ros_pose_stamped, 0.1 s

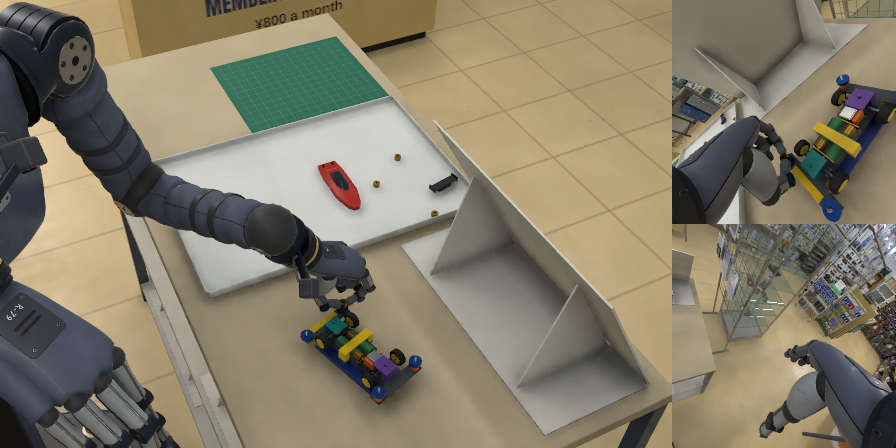R 472 -189 468, 0 0 -100, 100 0 0, 96, tips 15 -12 123, 21 106 124, 4 106 125, -13 107 122, -28 104 102. L 457 322 36, 0 0 -100, -68 -73 0, 2, tips 18 -34 106, 19 -57 107, 7 -45 65, -10 -42 57, -22 -41 52. Base. Camera 789 -418 1010, -30 65 -70, 91 42 0
right_pose: {position: {x: 0.4725, y: -0.1893, z: 0.4678}, orientation: {x: -0.708, y: -0.707, z: 0.000, w: 0.000}}
right_gripper: {position: 0.0960}
right_thumb: {thumb_x: 0.0149, thumb_y: -0.0121, thumb_z: 0.1231}
right_index: {index_x: 0.0211, index_y: 0.1057, index_z: 0.1242}
right_middle: {middle_x: 0.0039, middle_y: 0.1063, middle_z: 0.1253}
right_ring: {ring_x: -0.0125, ring_y: 0.1067, ring_z: 0.1216}
right_little: {little_x: -0.0281, little_y: 0.1044, little_z: 0.1022}
left_pose: {position: {x: 0.4568, y: 0.3215, z: 0.0359}, orientation: {x: -0.930, y: 0.366, z: 0.000, w: 0.002}}
left_gripper: {position: 0.0018}
left_thumb: {thumb_x: 0.0180, thumb_y: -0.0339, thumb_z: 0.1061}
left_index: {index_x: 0.0192, index_y: -0.0568, index_z: 0.1075}
left_middle: {middle_x: 0.0068, middle_y: -0.0447, middle_z: 0.0647}
left_ring: {ring_x: -0.0104, ring_y: -0.0420, ring_z: 0.0573}
left_little: {little_x: -0.0217, little_y: -0.0408, little_z: 0.0523}
base: {forward: 0.0000, left: 0.0000, turn_left: 0.000}

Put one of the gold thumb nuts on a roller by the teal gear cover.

right_thumb: {thumb_x: 0.0149, thumb_y: -0.0120, thumb_z: 0.1231}
left_pose: {position: {x: 0.4569, y: 0.3215, z: 0.0329}, orientation: {x: -0.927, y: 0.374, z: 0.000, w: 0.002}}
left_gripper: {position: 0.0000}
left_thumb: {thumb_x: 0.0189, thumb_y: -0.0394, thumb_z: 0.1042}
left_index: {index_x: 0.0200, index_y: -0.0514, index_z: 0.1046}
left_middle: {middle_x: 0.0068, middle_y: -0.0447, middle_z: 0.0632}
left_ring: {ring_x: -0.0104, ring_y: -0.0426, ring_z: 0.0566}
left_little: {little_x: -0.0214, little_y: -0.0413, little_z: 0.0519}
base: {forward: 0.0001, left: 0.0001, turn_left: 0.000}
